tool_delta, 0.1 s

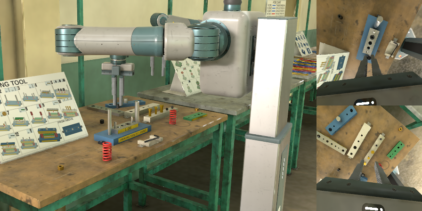R 7 350 2042, 0 100 0, 98 0 -19, 41. L -158 418 1691, 0 100 -1, 99 0 -15, 14. Base. Camera 579, 1 24 97, 100 -3 0

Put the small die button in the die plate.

R499500500 L519500544501501504486 B500500500
